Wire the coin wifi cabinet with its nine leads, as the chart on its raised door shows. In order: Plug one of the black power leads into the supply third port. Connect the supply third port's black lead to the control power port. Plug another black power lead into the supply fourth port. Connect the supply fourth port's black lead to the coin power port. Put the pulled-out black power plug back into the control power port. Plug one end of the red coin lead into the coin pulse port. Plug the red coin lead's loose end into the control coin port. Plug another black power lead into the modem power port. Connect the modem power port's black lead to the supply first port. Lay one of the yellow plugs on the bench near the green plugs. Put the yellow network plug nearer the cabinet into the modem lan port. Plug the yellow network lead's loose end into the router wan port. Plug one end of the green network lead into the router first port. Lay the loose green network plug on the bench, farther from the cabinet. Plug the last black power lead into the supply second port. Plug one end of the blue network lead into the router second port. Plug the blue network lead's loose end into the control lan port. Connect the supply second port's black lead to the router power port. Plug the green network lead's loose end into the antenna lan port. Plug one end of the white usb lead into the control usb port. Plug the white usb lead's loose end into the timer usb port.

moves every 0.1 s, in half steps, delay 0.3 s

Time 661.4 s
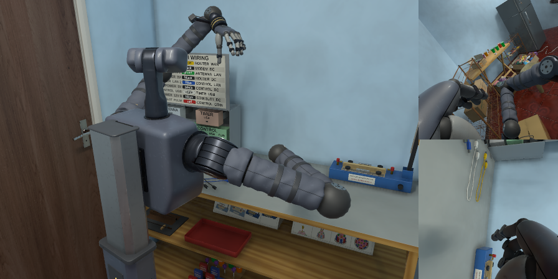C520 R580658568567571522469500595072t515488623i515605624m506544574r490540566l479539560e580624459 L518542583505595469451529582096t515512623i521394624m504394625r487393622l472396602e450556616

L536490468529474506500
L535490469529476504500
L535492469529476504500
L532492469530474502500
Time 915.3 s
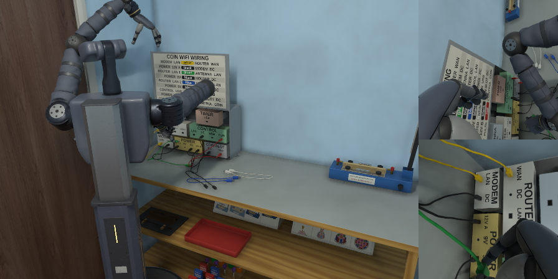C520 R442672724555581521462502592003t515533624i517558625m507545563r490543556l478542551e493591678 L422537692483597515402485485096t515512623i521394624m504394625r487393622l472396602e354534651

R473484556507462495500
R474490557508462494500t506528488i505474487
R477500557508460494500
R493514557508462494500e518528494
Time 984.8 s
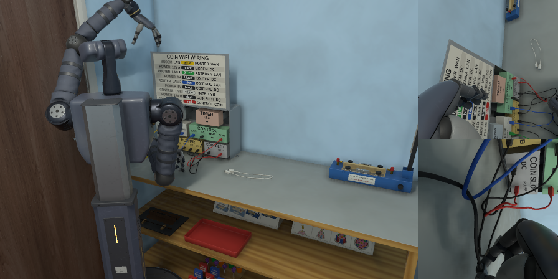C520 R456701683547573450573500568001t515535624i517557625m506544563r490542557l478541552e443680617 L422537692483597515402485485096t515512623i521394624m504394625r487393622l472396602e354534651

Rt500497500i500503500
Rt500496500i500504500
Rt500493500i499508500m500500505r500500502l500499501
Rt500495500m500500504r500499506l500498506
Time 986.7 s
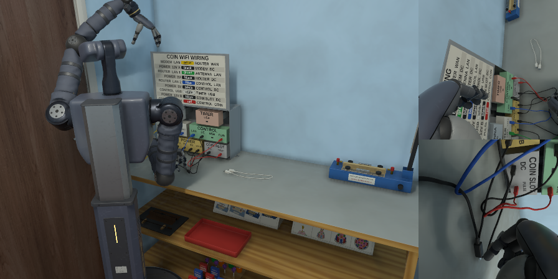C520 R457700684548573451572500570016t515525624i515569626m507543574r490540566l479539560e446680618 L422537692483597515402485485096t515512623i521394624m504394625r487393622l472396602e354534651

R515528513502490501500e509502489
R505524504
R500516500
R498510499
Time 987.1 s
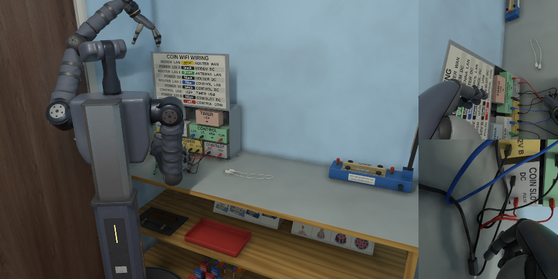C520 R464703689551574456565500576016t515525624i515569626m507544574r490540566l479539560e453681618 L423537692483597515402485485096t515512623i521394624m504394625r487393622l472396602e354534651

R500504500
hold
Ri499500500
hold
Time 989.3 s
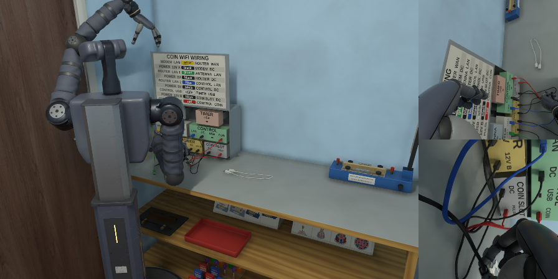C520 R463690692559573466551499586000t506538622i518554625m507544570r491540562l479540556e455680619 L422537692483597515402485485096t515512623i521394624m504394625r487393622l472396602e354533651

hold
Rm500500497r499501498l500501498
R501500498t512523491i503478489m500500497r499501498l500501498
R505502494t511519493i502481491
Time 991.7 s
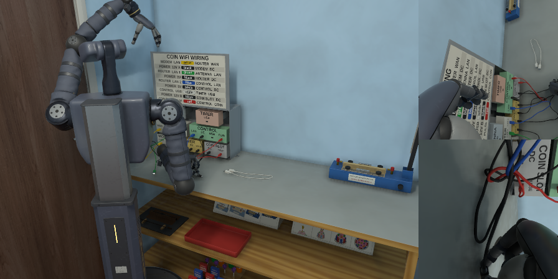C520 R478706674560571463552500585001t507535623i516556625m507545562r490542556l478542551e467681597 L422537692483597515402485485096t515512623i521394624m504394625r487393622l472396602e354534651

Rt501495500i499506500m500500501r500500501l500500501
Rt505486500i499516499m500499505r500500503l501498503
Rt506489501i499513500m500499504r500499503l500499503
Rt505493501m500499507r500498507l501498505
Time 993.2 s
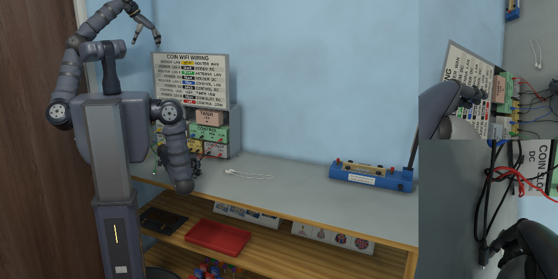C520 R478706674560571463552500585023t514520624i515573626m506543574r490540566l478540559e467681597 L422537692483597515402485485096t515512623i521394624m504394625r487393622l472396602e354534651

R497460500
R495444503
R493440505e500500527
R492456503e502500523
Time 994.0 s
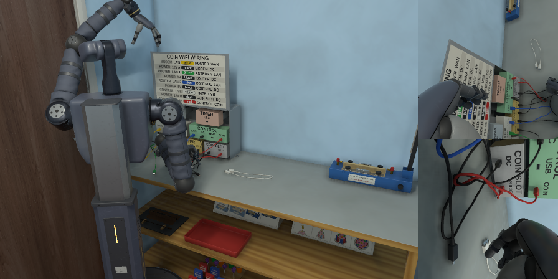C520 R476691674560571463552500585023t515520624i515573626m506543574r490540566l478540559e467681603 L422537692483597515402485485096t515512623i521394624m504394625r487393622l472396602e354533651

hold
R500496506t500505500i500494500
R499492510500502500500
R500488516500510500500i500494500
R501490517500520500500t500501500i500498500
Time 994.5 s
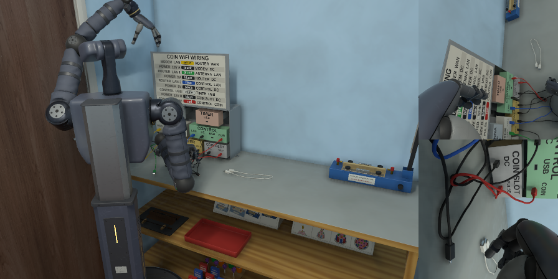C520 R476690675560571463552500585022t515521624i515572626m506543574r490540566l478540559e467681604 L422537692483597515402485485096t515512623i521394624m504394625r487393622l472396602e354533651

R503494518500530500500t501504500i501494499m500500499l501500500e446502541
R503498518500538500500t500502500i500499500m500501500l501499501e425498541
R502502515500540500500t500503499i500496499m500500499l501500500e421494542
R504506514500538500500t500501500i499502500m500500501e432490542
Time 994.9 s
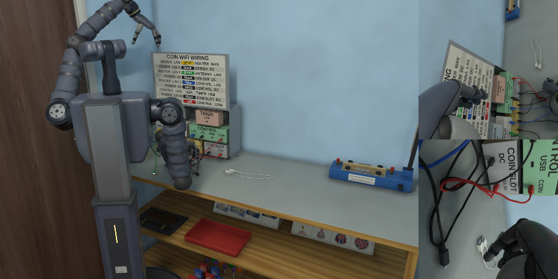C520 R477688678555571455563500577014t515525624i515566626m506543574r490540566l478540559e461681611 L423537692483597515402485485096t515512623i521394624m504394625r487393622l472396602e354534651

R505510512500534500500e446488538
R503506508500524500500t500499501e464490527
R502504504l500500501e482494511
R500500500501502498500
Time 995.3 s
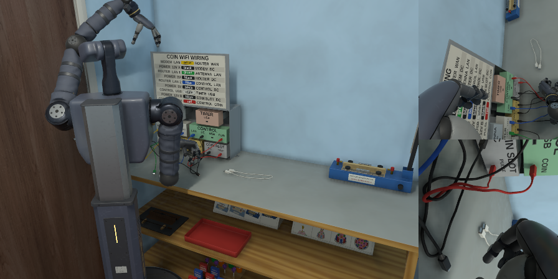C520 R477689681540571442583500556012t515528624i515565625m506543574r490540566l479539559e446680620 L422537692483597515402485485096t515512623i521394624m504394625r487393622l472396602e354534651

hold
R500500500
hold
hold
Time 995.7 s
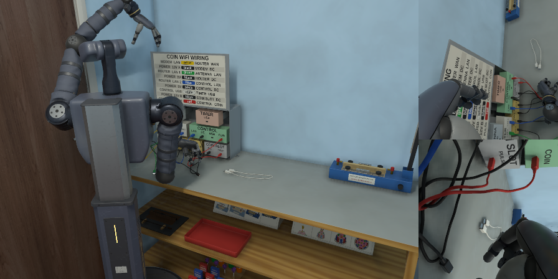C520 R477690681537571440585500552013t515527625i515566625m506544575r490540566l479539560e444679621 L422537692483597515402485485096t515512623i521394624m504394625r487393622l472396602e354533651

R498506499
R500516497502500501500e511504494
R500534494503498503500e526508485
R504550493505498504500e535510478
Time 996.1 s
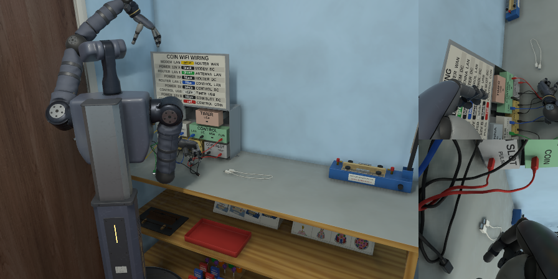C520 R477690681537571440585500552013t515527625i515566625m506544575r490540566l479539560e444679621 L422537692483597515402485485096t515512623i521394624m504394625r487393622l472396602e354533651

R502554491505498504500e534508476
R504548493505498504500e531506479
R501536496e526504485
R501524496e518502492
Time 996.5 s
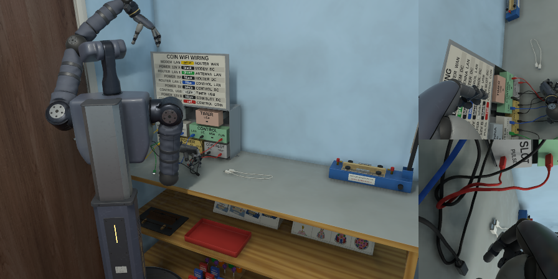C520 R477700680536573442585500553013t515527625i515566625m506544575r490540566l479539560e450681617 L422537692483597515402485485096t515512623i521394624m504394625r487393622l472396602e354534651

R501514498502500501500e511500494
R500508500
hold
hold
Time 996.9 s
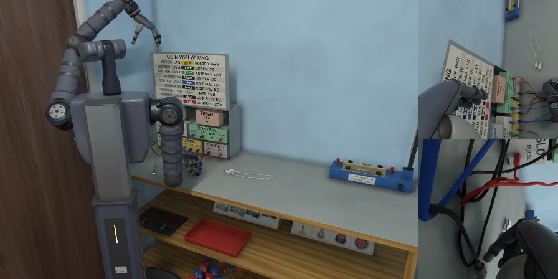C520 R477706679536575444584500554013t515527625i515566625m506544575r490540566l479539560e454681615 L422537692483597515402485485096t515512623i521394624m504394625r487393622l472396602e354533651

hold
R500500500497504497500t500506500i500496500
R500502500495506496500
R502502501495504496500t500506500i500495500
Rt501506500i501495500
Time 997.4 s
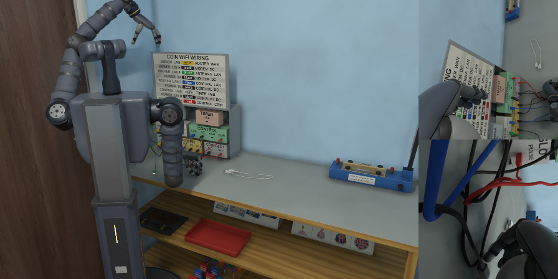C520 R477706679535574443585500553012t515528625i515565625m506544575r490540566l479539560e454681616 L422537692483597515402485485096t515512623i521394624m504394625r487393622l472396602e354533651

Rt501506500i501495500
Rt501506500i501494500
hold
R500500497t501511496i502488496m500500498r500500499l500500499
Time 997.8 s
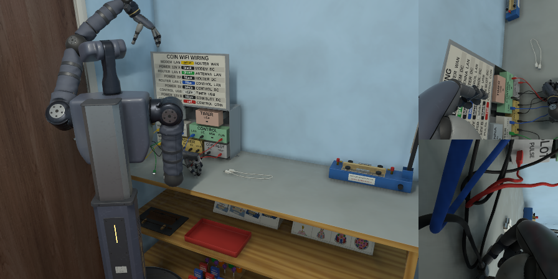C520 R478706679536572441586500552002t515535625i515561626m506544575r490540566l479539560e454681617 L422537692483597515402485485096t515512623i521394624m504394625r487393622l472396602e354533651

R500496497t502521491i504479491m500500497r500500497l500500497
R501488498t503525489i505475489m500500497e487500499
R500472500t502517493i502484493m500500497r500500497l501500497e477498502
R499458502500498500500t502512495i502487495m500500497r500500497l501501498e478498504
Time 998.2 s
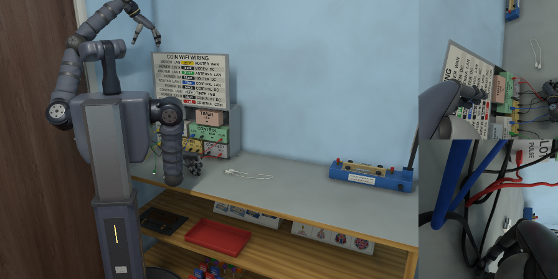C520 R478706679536572441586500552000t515537625i517559626m506544573r490540565l479540559e454681617 L422537692483597515402485485096t515512623i521394624m504394625r487393622l472396602e354533651

R492442506500484500500m500500497l501501498
R485434514500470500500m500500497r500500497l500500498
R479432521501462498500i502488496m500500497l500500498
R472436529500460500500t502513496m500500497r500500497l500500498e519498514
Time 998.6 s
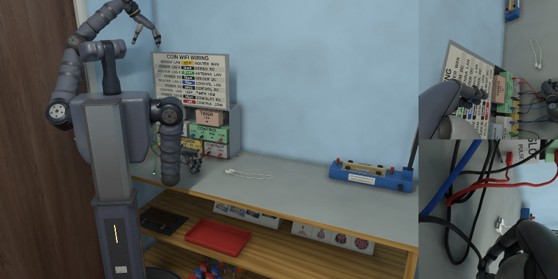C520 R477697680538573443583500556000t515537624i516559625m506544569r490540561l479540555e450680617 L422537692483597515402485485096t515512623i521394624m504394625r487393622l472396602e354534651

R467442535498460499500m500500497l500501498
R464446538498462499500m500500497r500501498l500501498
R460450542500462500500i501487495
R459454547500460500500m500501498l500501499
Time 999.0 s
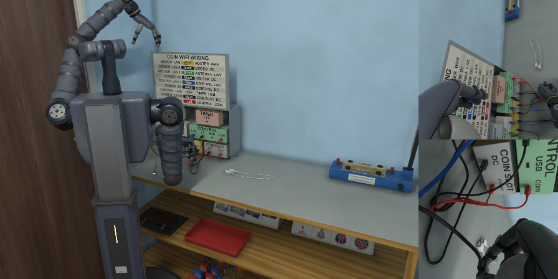C520 R472683686553572456564500577000t515537624i517559626m506544566r490540558l479541553e453680620 L422537692483597515402485485096t515512623i521394624m504394625r487393622l472396602e354533651

R458460548501460498500r499501499
R458466548500460500500
R454472550500462500500
R454476553502462501500t502514495i502486495r500502499
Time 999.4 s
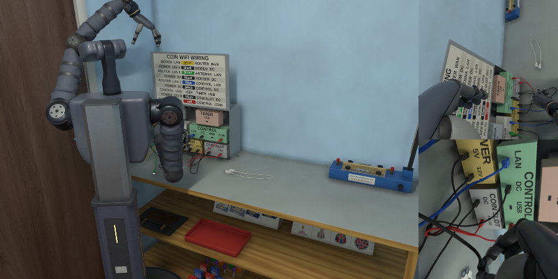C520 R464674697564572473539500592000t515537624i516559625m506545563r490541557l478542551e453679626 L422537692483597515402485485096t515512623i521394624m504394625r487393622l472396602e354533651

R453482554502460501500t502513496i502488496
R454488553500460500500t503516494i503485494
R453494554500460500500t503519493i503482493
R454496556502460501500t503521492i503479492e512492523
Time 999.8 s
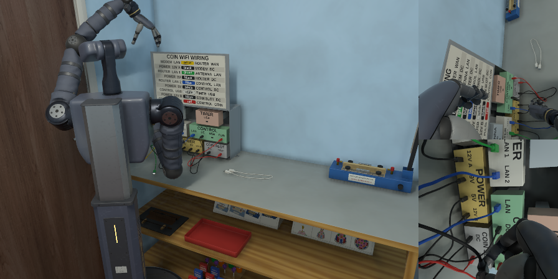C520 R454668709569572493511500599000t515537624i516559625m506545563r490543556l478542551e452677632 L422537692483597515402485485096t515512623i521394624m504394625r487393622l472396602e354533651

R454498556502460501500t503524490i504477490e523490528
R454500556501460498500t504526489i505474488e539486537
R456502557501460498500t504527488i506473487e553478546
R456502557502460501500i505473487e559472551
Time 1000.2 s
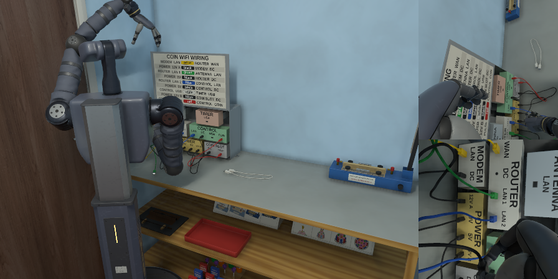C520 R444667721569572513481500598000t515538624i516559626m506545563r490543556l478542551e453675637 L422537692483597515402485485096t515512623i521394624m504394625r487393622l472396602e354533651

R457500555500460503500e558466553
R457500555499460502500e556460554
R459502557499460502500e547460549
R462504559500462503500e529466536
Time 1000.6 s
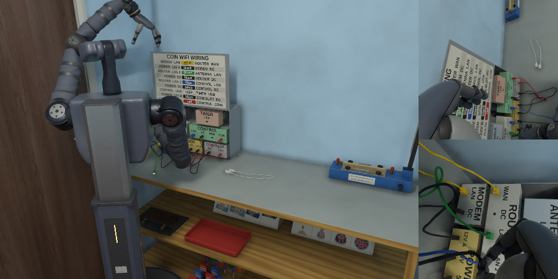C520 R434667734563571533454500589000t515538624i517558625m506545563r490543556l478542551e464669648 L422537692483597515402485485096t515512623i521394624m504394625r487393622l472396602e354534651

R466508563502462501500
R472512563502460501500
R485520563500458500500
R499526562499462502500
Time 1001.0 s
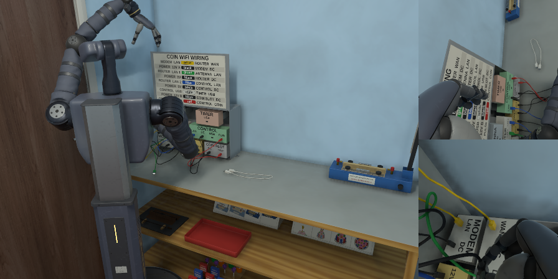C520 R425668748551571549431500572000t515538624i517558625m506545563r490543556l478542551e471661657 L423537692483597515402485485096t515512623i521394624m504394625r487393622l472396602e354533651

R512526550500474503500
R515520534502486501500
R513514519502494501500
R506508511t504524490i503476489
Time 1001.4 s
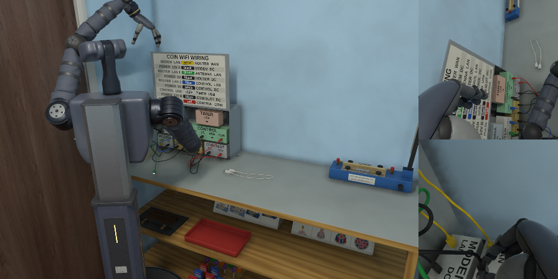C520 R422673760537571560414501552000t515538624i517558625m506545563r490543556l478542551e475656661 L422537692483597515402485485096t515512623i521394624m504394625r487393622l472396602e353533651

Rt504516495i502484494l500500499
R502500501t503512496i500487495
Ri500487495
hold
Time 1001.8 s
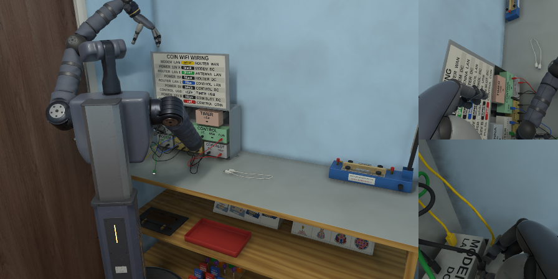C520 R424675763535571561413500550000t515538624i518559626m506545563r490543556l478542551e476655662 L422537692483597515402485485096t515512623i521394624m504394625r487393622l472396602e354533651

Ri502488496
hold
hold
R505500510500498500500
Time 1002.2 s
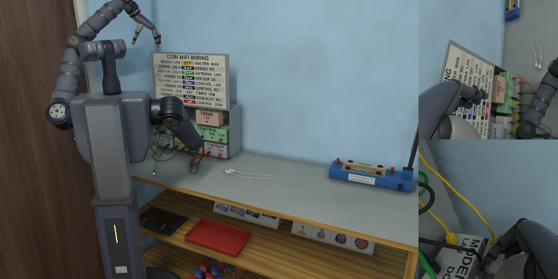C520 R424675763535571562413500550000t516537625i516559625m506545563r490543556l478542550e476655662 L422537692483597515402485485096t515512623i521394624m504394625r487393622l472396602e354533651

R511500518
R508500515
R502500507
R496498505
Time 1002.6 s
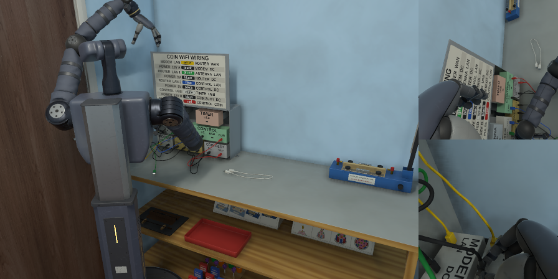C520 R425675765534571562413500549000t516537624i516559625m506545563r490543556l478542550e476654663 L422537692483597515402485485096t515512623i521394624m504394625r487393622l472396602e354533651

R495498503
R500500500
R507504498
R511502496
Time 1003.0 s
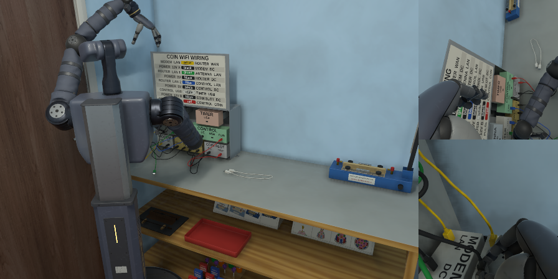C520 R425675767534571562413500549000t516537625i516559625m506545563r490543556l478542550e475654664 L422537692483597515402485485096t515512623i521394624m504394625r487393622l472396602e354533651

R511498496
R506496500
R500496503t501514495i502486495
R500500506t502517493i503483493l500500501
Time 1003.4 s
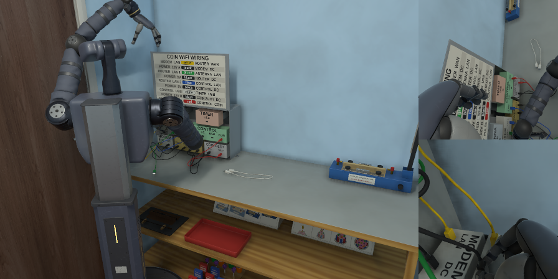C520 R426675766534571562413500549000t516537624i516559626m506545563r490543556l478542550e477654663 L422537692483597515402485485096t515512623i521394624m504394625r487393622l472396602e354533651

R503502505t502520492i504480492
R505502504t502523491i504478491
Rt502525489i503476489l501500500
Rt503527488i502473487
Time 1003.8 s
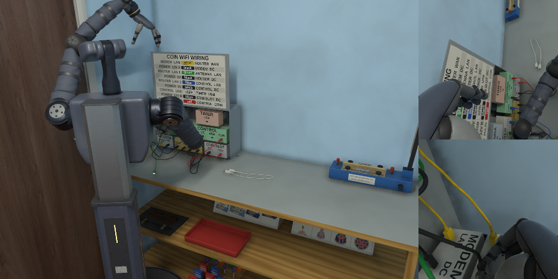C520 R426675766534571562413500549000t516537624i517558625m506545563r490544556l478542551e477654663 L422537692483597515402485485096t515512623i521394624m504394625r487393622l472396602e354533651

hold
hold
R508502507t504530486i505471485
R512502510t505532484i506469483
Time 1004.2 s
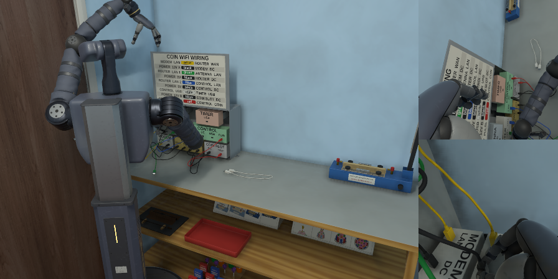C520 R427675766534571562413500549000t515538624i517558625m506545563r490544556l478542551e477654663 L422537692483597515402486485096t515512623i521394624m504394625r487393622l472396602e354533651

R515502513t505533483i506468482
R518502516
R519502514
R519502511
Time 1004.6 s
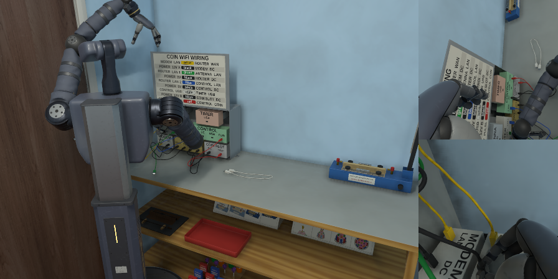C520 R427675767534571562412499548000t516538624i516558625m506545563r490544556l478542551e477653663 L422537691483597515402486485096t515512623i521394624m504394625r487393622l472396602e354533651

R516502512
R514502515
R512502516
R511504515
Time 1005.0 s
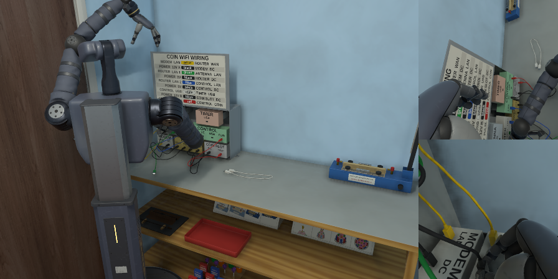C520 R427675767533571562412499548000t517538624i516558625m506545563r490544556l478542551e477653664 L422537691483597515402486485096t515512623i521394624m504394625r487393622l472396602e353533651

R514506515
R518506513t501532484
hold
R519504511
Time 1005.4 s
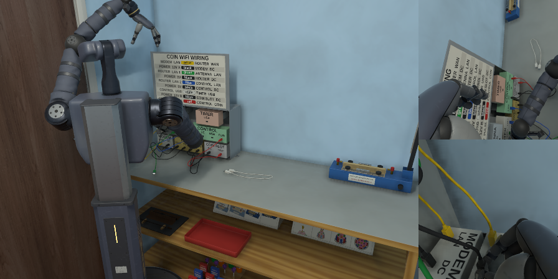C520 R427675768533571562412499548000t518538624i516558625m506545563r490544556l478542551e477653664 L422537691483597515402486485096t515512623i521394624m504394625r487393622l472396602e354533651

R512502508
R503502503
hold
R505502504
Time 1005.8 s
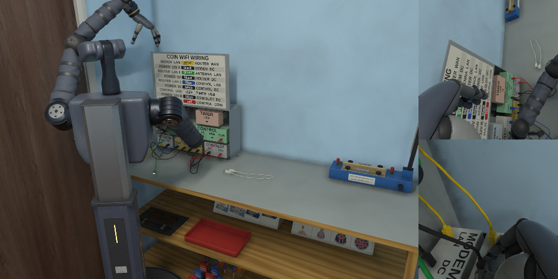C520 R427675768533571562412499548000t518538624i516558625m506545563r490544556l478542551e477653664 L422537691483597515402486485096t515512623i521394624m504394625r487393622l472396602e354533651

hold
hold
R512502508
R516502512
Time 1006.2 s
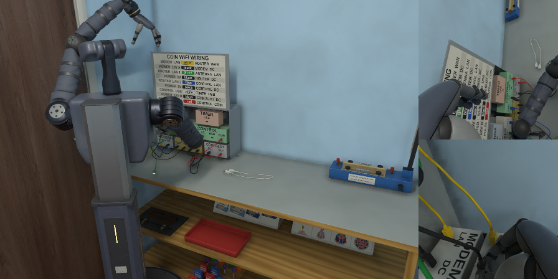C520 R427675768534571562413500548000t517538624i516558625m506545563r490544556l478542551e477653664 L422537692483597515402486485096t515512623i521394624m504394625r487393622l472396602e354533652

R521502516
R524504518
R525504517
R524506515t502533483i506468483
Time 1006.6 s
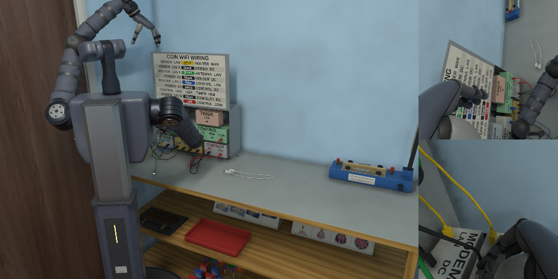C520 R427675768533571562412499548000t517538624i516558625m506545563r490544556l478542551e477653664 L422537691483597515402486485096t515512623i521394624m504394625r487393622l472396602e353533651

R518502513
R517500514
R515502516
R514504517
